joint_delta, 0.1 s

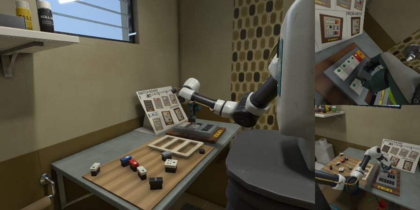R joints 27 37 79 -2 -92 67, 469 -595 114, 1 -3 -100, 17 -98 4, 18, tips 15 30 124, 23 62 125, 6 62 125, -10 43 56, -22 42 51. Torso joints 365. Base. Camera 102 443 393, 49 -85 -18, -87 -50 -4

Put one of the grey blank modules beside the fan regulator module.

R542512408471494563485t502520494i499491497m500491496r500500500l501499500 B500500500
